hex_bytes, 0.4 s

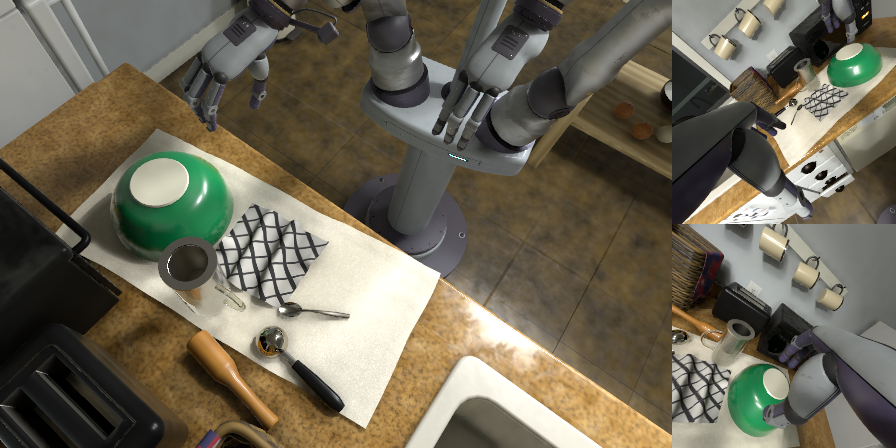R -144 572 490, -20 97 -12, -73 -23 -64, 71, tips 17 8 137, 26 95 138, 6 95 138, -16 95 134. L 231 555 491, 0 100 0, 65 0 76, 106, tips 17 12 136, 28 -115 137, 5 -116 138, -18 -116 134. Camera 848, 4 89 45, 100 -4 0

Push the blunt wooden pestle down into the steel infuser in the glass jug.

BBFAC99465F587F7E797280089C8007FE7B18038007978028047A48017FF7FF800800800800000800800800800800800800800800800800800
